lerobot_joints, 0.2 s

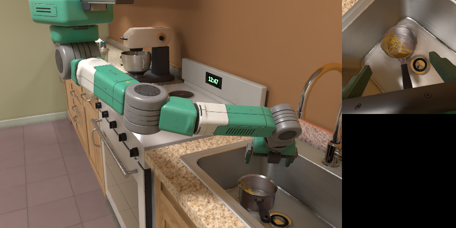R joints 16 80 -92 64 -64 74 -78, 534 287 970, -29 50 -82, 86 51 0, 110. Torso joints 269. Base. Camera 816 -533 1441, -59 72 -36, 77 64 1
{"j1.pos": 15.5, "j2.pos": 79.8, "j3.pos": -92.4, "j4.pos": 64.0, "j5.pos": -63.9, "j6.pos": 73.8, "j7.pos": -78.4, "grip.pos": 100, "t1.pos": 268.8, "forward.pos": 0.0, "left.pos": 0.0, "turn_left.pos": 0.0}

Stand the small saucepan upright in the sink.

{"j1.pos": 15.9, "j2.pos": 81.5, "j3.pos": -91.3, "j4.pos": 65.0, "j5.pos": -62.9, "j6.pos": 75.3, "j7.pos": -77.2, "grip.pos": 100, "t1.pos": 268.7, "forward.pos": -0.2, "left.pos": 0.1, "turn_left.pos": 0.0}
